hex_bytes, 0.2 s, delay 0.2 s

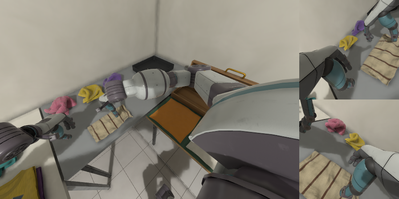R -249 526 381, 0 100 -1, -74 0 67, 89, tips 22 3 153, 30 112 155, 6 112 154. L -410 489 220, -3 100 5, 28 6 -96, 30, tips 21 -33 153, 30 -83 155, 6 -83 155. Base. Head -45 48. Camera 1408, 0 74 67, 100 0 0

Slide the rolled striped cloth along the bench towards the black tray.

8707FE8318078078414148008008008008008008008008007A77DF8017DC811829BF9800800800800800800800800800800800800800800
